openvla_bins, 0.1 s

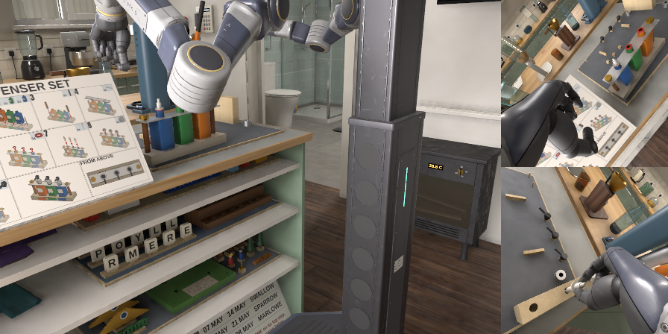R -125 -339 1656, 3 95 32, -100 1 8, 0, tips 15 35 124, 16 57 125, 7 43 70, -10 40 62, -21 39 56. L -290 -214 961, 3 95 32, 44 27 -86, 22, tips 17 -21 106, 16 -73 108, 6 -43 74, -10 -40 66, -22 -39 60. Base. Camera 1247, -3 -95 -32

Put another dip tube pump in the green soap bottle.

127 111 123 128 128 128 0 128 128 128 128 128 128 128 128 127 128 128 127 128 128 128 128 128 128 128 128 128 58 128 128 128 128 128 128 128 128 128 128 128 128 128 128 128 128 128 128
